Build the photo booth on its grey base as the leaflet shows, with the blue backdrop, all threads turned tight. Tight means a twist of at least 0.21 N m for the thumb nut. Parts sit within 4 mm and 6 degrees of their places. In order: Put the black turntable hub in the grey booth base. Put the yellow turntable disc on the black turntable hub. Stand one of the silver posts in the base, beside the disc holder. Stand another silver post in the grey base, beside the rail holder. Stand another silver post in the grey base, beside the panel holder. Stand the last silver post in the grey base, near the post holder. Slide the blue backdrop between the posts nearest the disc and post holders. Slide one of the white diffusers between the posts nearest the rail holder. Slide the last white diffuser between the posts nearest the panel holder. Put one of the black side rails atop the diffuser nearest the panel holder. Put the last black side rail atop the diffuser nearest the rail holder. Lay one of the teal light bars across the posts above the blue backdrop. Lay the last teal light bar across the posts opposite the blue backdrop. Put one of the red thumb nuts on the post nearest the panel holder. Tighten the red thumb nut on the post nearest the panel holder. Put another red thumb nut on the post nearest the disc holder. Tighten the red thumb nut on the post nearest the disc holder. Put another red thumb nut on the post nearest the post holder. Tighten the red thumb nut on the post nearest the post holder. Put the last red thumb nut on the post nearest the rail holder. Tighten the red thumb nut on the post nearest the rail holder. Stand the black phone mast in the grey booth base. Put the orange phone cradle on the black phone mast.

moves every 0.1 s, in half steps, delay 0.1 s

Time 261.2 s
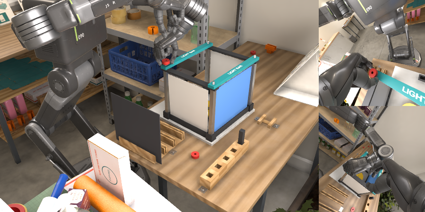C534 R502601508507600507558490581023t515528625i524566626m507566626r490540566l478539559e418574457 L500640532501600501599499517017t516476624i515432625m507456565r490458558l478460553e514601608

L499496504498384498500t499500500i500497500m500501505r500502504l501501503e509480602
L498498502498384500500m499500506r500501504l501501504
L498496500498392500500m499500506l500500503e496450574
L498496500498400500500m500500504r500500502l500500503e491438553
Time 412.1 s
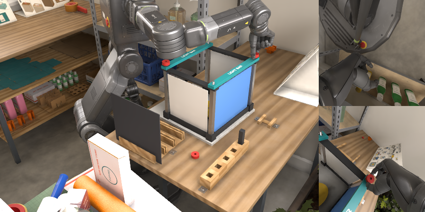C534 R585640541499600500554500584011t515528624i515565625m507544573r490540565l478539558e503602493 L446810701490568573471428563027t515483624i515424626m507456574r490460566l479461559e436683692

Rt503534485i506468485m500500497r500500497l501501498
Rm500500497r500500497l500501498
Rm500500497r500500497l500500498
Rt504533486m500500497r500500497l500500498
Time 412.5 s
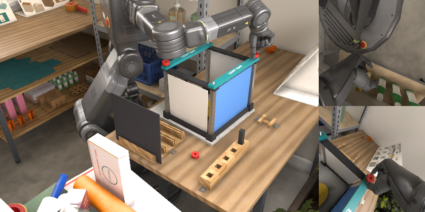C534 R585640541499600500554500584010t515529624i516565625m507544569r490540561l479540555e503602493 L446810701490568573470428563027t515483624i515424626m507456574r490460566l479461559e436683692

hold
R501498504500502500500i505467485m500500497r500501498l500501498
R501498504500512498500
R502498502500526498500
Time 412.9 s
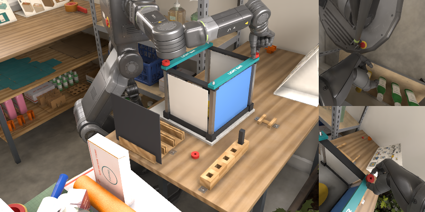C534 R585640541499600500554500584010t515529624i516565625m507544566r490540558l479540553e503602493 L446810701490568573471428563027t515483624i515424626m507456574r490460566l479461559e436683692

R502498502500534500500m500501498r499501499l500501499
R502498502500536500500
R501498504500534500500
R502498502500534500500r500501499
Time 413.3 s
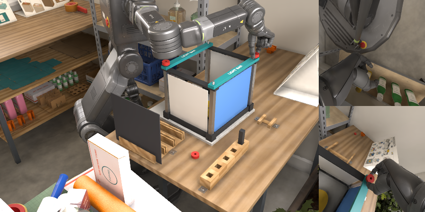C534 R585640541500600500570500572011t514529624i516565625m507545563r490541557l478542551e500601492 L446810701490568573470428563027t515483624i515424626m507456574r490460566l479461559e436683692

R502498502500534500500
R501498504500536500500
R501498504500536500500t507533485r500501499
R502498502500536500500
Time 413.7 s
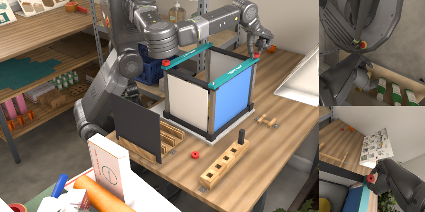C534 R585640541500600501584500554011t513529624i516565625m507545563r490542556l478542551e497600491 L446810701490568573471428563027t515483624i515424626m507456574r490460566l479461559e436683692

R502498502500536500500
R502498502500534500500
R501498504500534500500
R501498504498534500500
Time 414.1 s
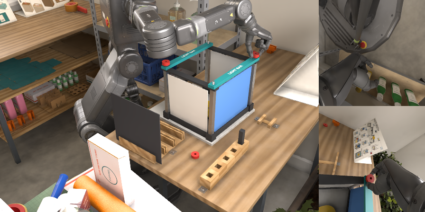C534 R585640541500600501595500532010t514530623i516565625m507545563r490543556l478542551e496600491 L446810701490568573470428563027t515483624i515424626m507456574r490460566l479461559e436683692

R501498504498536500500
R502498502500536500500
R502498502500536500500
R501498504500532500500t507533485
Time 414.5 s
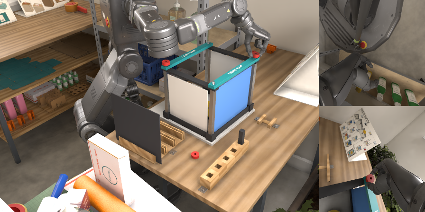C534 R585640541500600501600500508010t514530623i516565625m507545563r490543556l478542551e498600492 L446810701490568573470428563027t515483624i515424626m507456574r490460566l479461559e436683692

R501498504500522500500
hold
hold
hold
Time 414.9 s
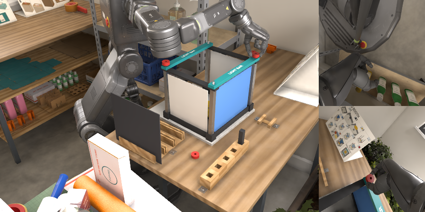C534 R585640541501600501600499492011t515530624i516565625m507545563r490543556l478542551e500600492 L446810701490568573470428563027t515483624i515424626m507456574r490460566l479461559e436683692

Rt504518494i502483494
Rt499500500i500499500
Rt500499500i500501500
Rt500499500i500501500
Rt501499500i500502500
Rt501498500i500502500
Rt501497500i500504500
Ri500502500
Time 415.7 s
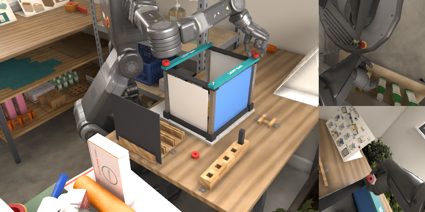C534 R585640541501600501600499492017t515525624i516569625m507545563r490543556l478542551e500600492 L446810701490568573470428563027t515483624i515424626m507456574r490460566l479461559e436683692

Rt500497500i499500500m500499503r500499502l500499501
Ri499500500m500499507r500498506l500500503
Rm500498507r500499504l500499503
Ri500501500m500500506r500499503l501498506
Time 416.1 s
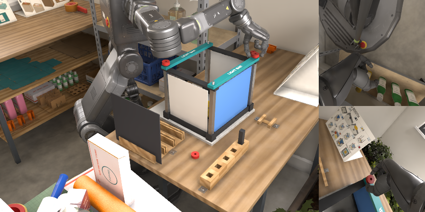C534 R585640541501600501600499492020t515522624i515571625m507544568r490541559l478541553e500600492 L446810701490568573470428563027t515483624i515424626m507456574r490460566l479461559e436683692

Rm500500505r500499505
Rl500500503
Rr500501503l500500502
Rr500500502
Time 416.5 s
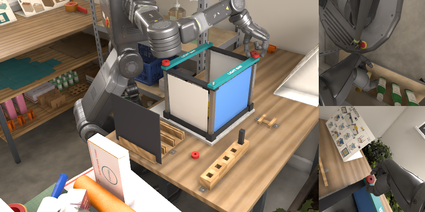C534 R585640541501600501600499492020t515522624i515571625m507543574r490540565l478540558e500600492 L446810701490568573470428563027t515483624i515424626m507456574r490460566l479461559e436683692

R502500502498496502500
R502500502498492502500
R501500504500486500500
R501498504500480500500t500501500i500499500
R500498502500478500500t500504500i500496500r500500499
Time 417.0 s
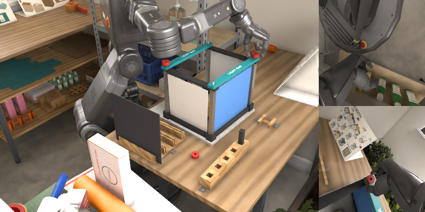C534 R585640541500600500600500498020t515522624i515571625m507543574r490540566l478539559e499600492 L446810701490568573471428563027t515483624i515424626m507456574r490460566l479461559e436683692

R502498502500480500500t500501500i500499500r500501500
R502498502500488500500t500505499i500495499
Rt500499500i500501500r500500501
hold
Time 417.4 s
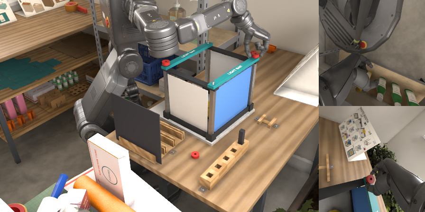C534 R585640541500600500599500510016t515525624i515569625m507543574r490541566l478539559e498599492 L446810701490568573470428563027t515483624i515424626m507456574r490460566l479461559e436683692

Rt500498501
hold
Rt500504500i499496500
Rt500505500
Rt500505500i500496500
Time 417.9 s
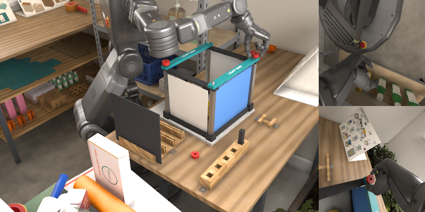C534 R585640541500600500599500510016t515525624i515568625m507543574r490540566l478539559e498599492 L446810701490568573470428563027t515483624i515424626m507456574r490460566l479461559e436683692

Rt500501500i500499500
Rt501513496i502487496m499500499r500500498l501500499
Rt502526491i504474491m500500497r500500497l501500497
Rt504535485i506466484r500500497
Rm500500497r500500497l500500497
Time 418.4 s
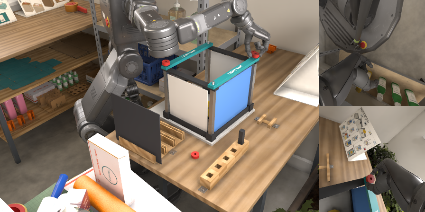C534 R585640541500600500599500510011t515528624i515566625m506543572r490540565l479539558e498599492 L446810701490568573471428563027t515483624i515424626m507456574r490460566l479461559e436683692

Rt504535485m500500497r500500497
Rt504534485i505467484m500500497r500500497l500500498
Rm500500497r500500497l501501498
hold
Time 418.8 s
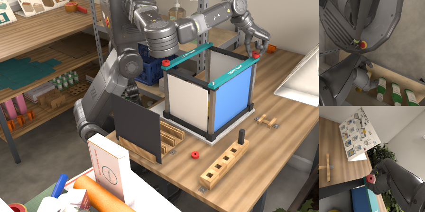C534 R585640541500600500599500510010t515529624i516565625m507543569r490540561l479540555e498599492 L446810701490568573470428563027t515483624i515424626m507456574r490460566l479461559e436683692

Rm500500497r500501497l500501498
R502498502500502500500
R502498502500512500500
R501498504500526500500m500501498r499501499l500501499
R501498504500534500500
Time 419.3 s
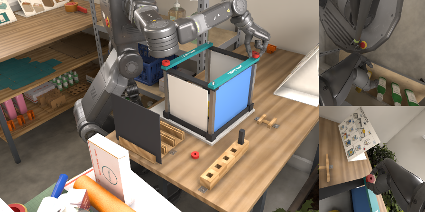C534 R585640541500600500600500508010t515529624i516565625m507543565r491541557l479541552e498599492 L446810701490568573470428563027t515483624i515424626m507456574r490460566l479461559e436683692

R501498504500534500500
R502498502500534500500t507534485m500501499r500501499l500500499
R502498502498536502500
R502498502498536502500
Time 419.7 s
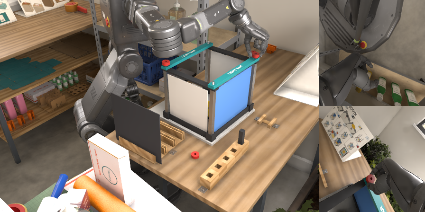C534 R585640541501600501599500485011t512529624i516565625m507545563r490542557l478542551e501600492 L446810701490568573471428563027t515483624i515424626m507456574r490460566l479461559e436683692

R501498504498536500500
R501498504500534500500
R501498504500534500500
R502498502500534500500t509534485i505467485r500501500
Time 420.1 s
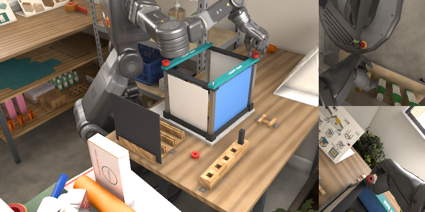C534 R585640541500600500592500461011t513529624i516565625m507545563r490542556l478542551e507601494 L446810701490568573471428563027t515483624i515424626m507456574r490460566l479461559e436683692

R502498502500534500500
R502498502498536502500
R501498504498536502500
R501498504500534500500
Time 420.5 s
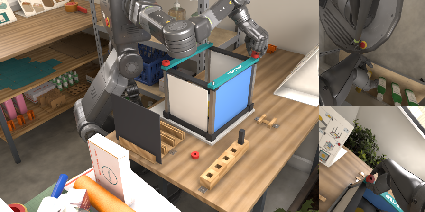C534 R585640541500600500580500440011t515529624i515565625m507545563r490543556l478542551e513603497 L446810701490568573470428563027t515483624i515424626m507456574r490460566l479461559e436683692

R502498502500534500500
R502498502500536500500
R501498504498534500500
R501498504498522500500
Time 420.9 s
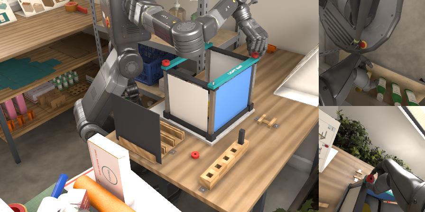C534 R585640541501600500564500423011t515529624i515565625m507545563r490543556l478542551e519605500 L446810701490568573470428563027t515483624i515424626m507456574r490460566l479461559e436683692

hold
R502498502
hold
hold
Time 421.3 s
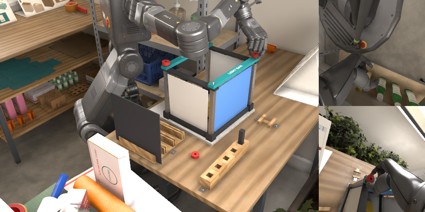C534 R585640541501600499556499417011t515529624i515565625m507545563r490543556l478542551e522605501 L446810701490568573470428563027t515483624i515424626m507456574r490460566l479461559e436683692

Rt504518494i503482494
Rt499500500i500499500
Rt500499500i500501500
Rt501499500i500502500
Rt501499500i500502500
Rt501498500i500502500
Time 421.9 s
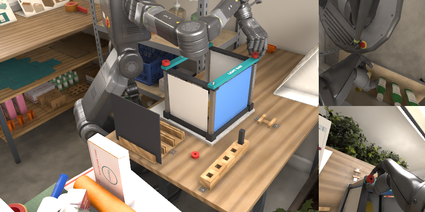C534 R585640541501600499556499417016t515526624i515568625m507545563r490543556l478542551e522605501 L446810701490568573471428563027t515483624i515424626m507456574r490460566l479461559e436683692

Rt501494500i500505500m500499504r500499502l500499503
Rt500496500i500503500m500498507r500498506
Rm500498507r500499505l501498506
Rm500500506
Rm500500505r500500502l500500503
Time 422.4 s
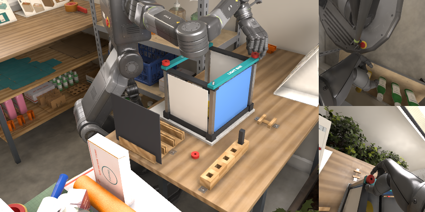C534 R585640541501600499556499417021t515521624i515572625m507543569r490541561l478540554e522605501 L446810701490568573470428563027t515483624i515424626m507456574r490460566l479461559e436683692

Rr500500502l500500502
Rr500500502l500500502
Rr500500502
hold
Rr500499501
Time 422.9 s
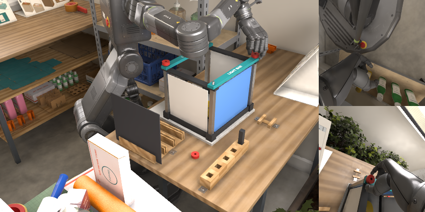C534 R585640541501600499556499417021t515521624i515572625m507543574r490541565l478539559e522605501 L446810701490568573470428563027t515483624i515424626m507456574r490460566l479461559e436683692

R502500502502492502500r500499501
R502500502502480502500
R502498502502456500500
R500498502500434498500
R500498502500422498500
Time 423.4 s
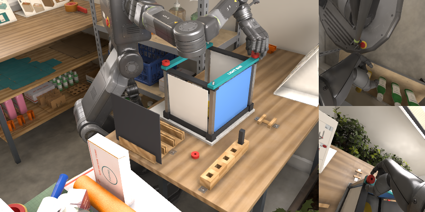C534 R585640541500600500567501426021t515521624i515572625m507543574r490540565l478539559e518604499 L446810701490568573471428563027t515483624i515424626m507456574r490460566l479461559e436683692

R500498502500420500500
R502496502500420500500
R504498503500420500500t500502500i500499500e438488478
R504498503502430498500t500505499i500495499
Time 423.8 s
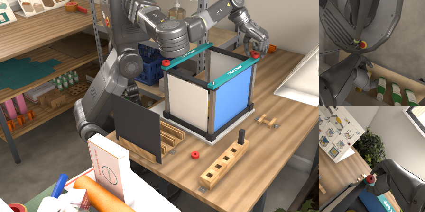C534 R584640541499600500595501470021t515521624i515572625m507543574r490540566l478539559e505600494 L446810701490568573470428563027t515483624i515424626m507456574r490460566l479461559e436683692

R502498502502444498500t500502500i500499500
R502498502502466498500t500505499i500495499
Rt500511498i501490498m500500497r500500497l501500498
R502498502500498500500t500499501i500501501m499501501r500500501l501500501
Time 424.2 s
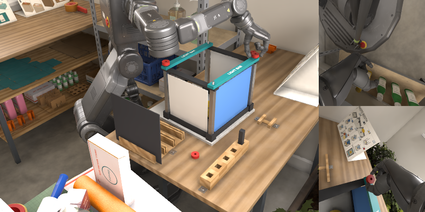C534 R585640541500600501600500509016t515524624i515569625m507543574r490540566l478539559e498599492 L446810701490568573470428563027t515483624i515424626m507456574r490460566l479461559e436683692

R502498502t500497501i500504501
hold
hold
Rt500506500i500495500
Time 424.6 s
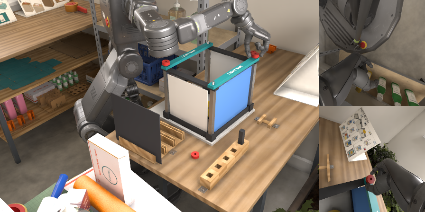C534 R585640541500600501599500510019t515523625i515571625m506544575r490540566l479539560e498599492 L446810701490568573471428563027t515483624i515424626m507456574r490460566l479461559e436683692

hold
Rt500502500i500495500
Rt500507498i500494498m500500499r500500499
Rt502521494i503481494m500500497r500500497l500500498
Rt503534487i505470487
Rt504537484i506466485m500500497r500500497l500500497
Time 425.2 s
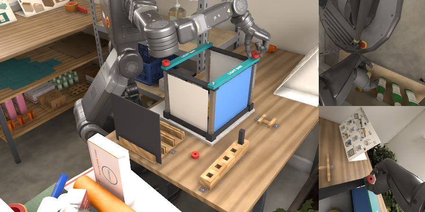C534 R585640541500600501599500510014t515526625i516566625m506544573r490540565l479539559e498599492 L446810701490568573471428563027t515483624i515424626m507456574r490460566l479461559e436683692

Rm500500497r500500497
Rm500500497r500500497l501500498
Rm500500497r500500497l501501498
Rt502535485i506466484m500500497r500500497l500501498
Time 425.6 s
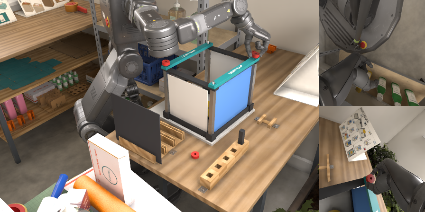C534 R585640541500600501599500510012t516528624i515566625m506544569r490540562l479540556e498599492 L446810701490568573470428563027t515483624i515424626m507456574r490460566l479461559e436683692

R502498502500502500500
R502498502500514500500i506466484m500500497r500501497l500500498
R501498504500526500500
R501498504500532500500m500500497l500501498
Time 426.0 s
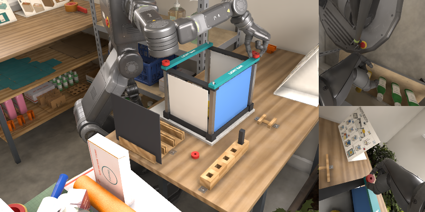C534 R585640540500600501600500507011t515529624i517566625m506544566r490540558l479540554e498599492 L446810701490568573470428563027t515483624i515424626m507456574r490460566l479461559e436683692

R501498504500534500500
R502498502500534502500t508534485m500501498r499501499l500501498
R502498502500534502500
R502498502498536502500
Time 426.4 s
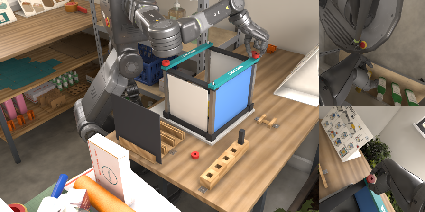C534 R585640541500600501599500484010t510529624i517565625m506545563r490541557l478542552e501600492 L446810701490568573470428563027t515483624i515424626m507456574r490460566l479461559e436683692

R502498502498536500500t513534485i504467485r500501499
R501498504498536500500
R500498502500534500500
R502498502500534502500
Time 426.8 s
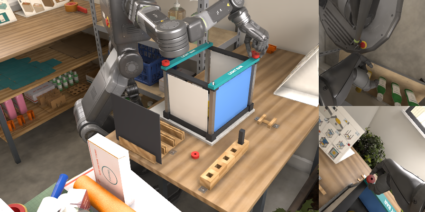C534 R585640541501600501592500461011t510529624i516565625m506545562r490542556l478542551e507601494 L446810701490568573470428563027t515483624i515424626m507456574r490460566l479461559e436683692

R502498502500534502500
R502498502498536502500t512536484i505468485
R502498502498536500500
R501498504500536500500
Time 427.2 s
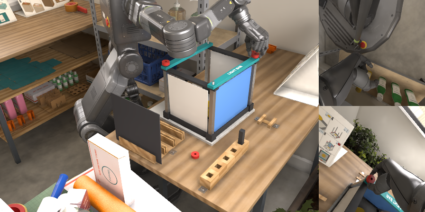C534 R585640541500600501580500440011t511529624i516565625m506545562r490543556l478542551e513603497 L446810701490568573471428563027t515483624i515424626m507456574r490460566l479461559e436683692

R502498502500536500500t513535484i504468485
R502498502500536502500
R502498502498534502500t515535484
R501498504500522502500
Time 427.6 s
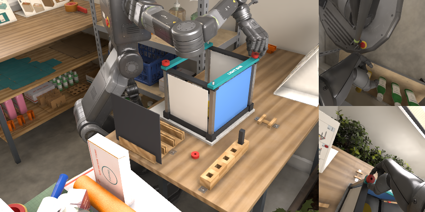C534 R585640541501600501564500423011t511529624i517565625m506545562r490543556l478542551e519605500 L446810701490568573471428563027t515483624i515424626m507456574r490460566l479461559e436683692

hold
hold
hold
Rt508519494i502483494
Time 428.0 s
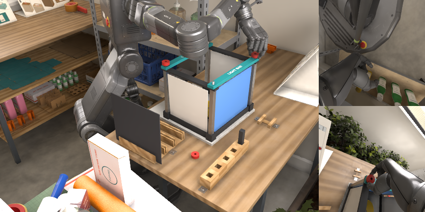C534 R585640541500600501556501417011t512529624i517565625m506545562r490543556l478542551e522605501 L446810701490568573470428563027t515483624i515424626m507456574r490460566l479461559e436683692

Rt499500500i500499500
Rt500499500i500501500
Rt501499500i500501500
Rt502499500i500502500
Rt501498500i500502500
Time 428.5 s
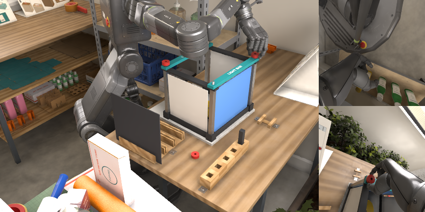C534 R585640541500600501556501417015t512526624i517568625m506545562r490543556l478542551e522605501 L446810701490568573471428563027t515483624i515424626m507456574r490460566l479461559e436683692

Rt502491500i499509500m500499504r500500503l500499503
Rt502492500i499507500m500498507r500499503
Rt502495500i499504500m500498507r500498507l501498506
Ri499500500m500500506r500499504l500499504
Ri499499500m500500505l500500503
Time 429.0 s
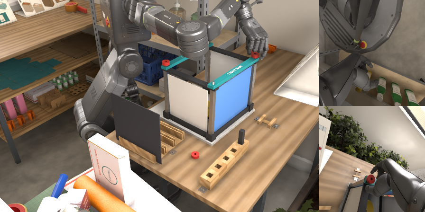C534 R585640541500600501556501417025t514519624i516575625m506543569r490541560l478540554e522605501 L446810701490568573471428563027t515483624i515424626m507456574r490460566l479461559e436683692

Rt501501500r500500502l500500502
Rm500500502
Rr500500502
Rr500500502l501500501
R502494502t500498500i500502500
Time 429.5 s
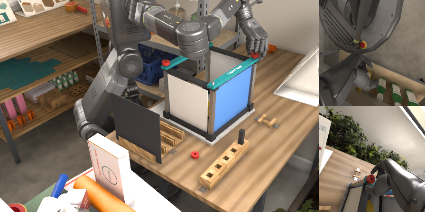C534 R585640541500600501556501417024t515519624i515574625m506543574r490541564l478540558e522605501 L446810701490568573470428563027t515483624i515424626m507456574r490460566l479461559e436683692

R502474502
R501452504r500499501l500499501e508488503
R508446515500496500500e517480508
R518456529500492500500e526474514
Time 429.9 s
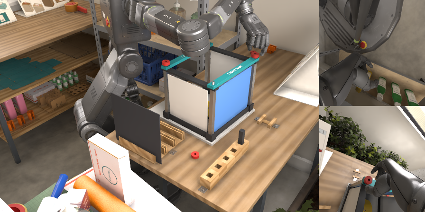C534 R585634541500600501556501417027t515518624i515576625m506543574r490540566l479539559e523605502 L446810701490568573471428563027t515483624i515424626m507456574r490460566l479461559e436683692

R534496551498484500500e537484525
R545534571498478500500
R552560582500474500500
R554564582500472500500
